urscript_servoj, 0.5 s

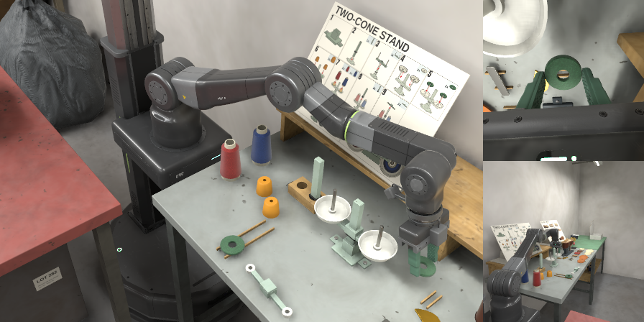R joints -13 74 13 -3 80 11, 870 107 877, 23 1 -97, -4 100 0, 50. Torso joints 372. Base. Camera 1271 -694 1888, -59 46 -66, 61 79 -1
servoj([-0.2239, 1.2873, 0.2210, -0.0463, 1.4047, 0.1850])
rq_move(140)
set_torso([0.372])
set_base([0.000, 0.000, 0.0000])

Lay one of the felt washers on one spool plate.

servoj([-0.2033, 1.0735, 0.3818, -0.0361, 1.4566, 0.1350])
rq_move(142)
set_base([0.000, 0.000, 0.0002])
